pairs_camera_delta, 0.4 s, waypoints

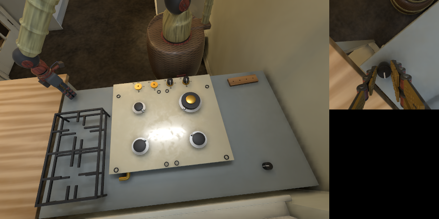R -549 -93 849, 3 42 91, 86 45 -24, 32. Base. Camera 747, -4 -42 -91

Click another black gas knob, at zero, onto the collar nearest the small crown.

position x=+135 y=-29 z=-42 rotation rx=-0.5 ry=-4.0 rz=-9.7 grip=-10 | base forward=+0 left=+0 turn_left=+0.0
